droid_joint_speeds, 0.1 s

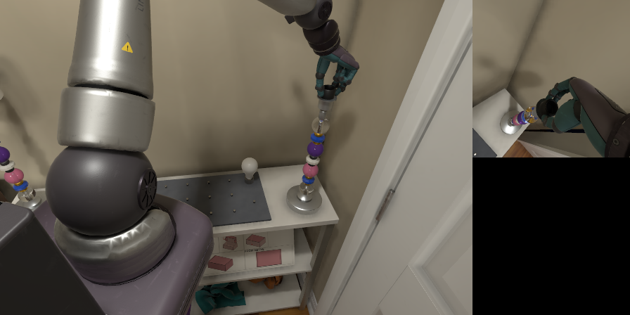R joints -10 41 -46 89 29 28 6, 601 -247 433, 0 2 -100, 68 -73 -2, 29, tips 15 24 124, 24 68 125, 6 69 125, -10 42 57, -22 41 51. Torso joints 855. Base. Camera -117 -219 765, 74 23 -64, 30 -95 0

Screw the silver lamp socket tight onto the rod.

[-0.20, 0.89, -0.80, -0.77, -0.07, 1.51, 2.17, 0.85, 0.000, 0.000, 0.000, 0.000, 0.000, 0.000, 0.000, 0.000, 0.000, 0.000, 0.000, 0.000, -0.005, 0.013, -0.012, 0.000, 0.000, 0.000, 0.00]
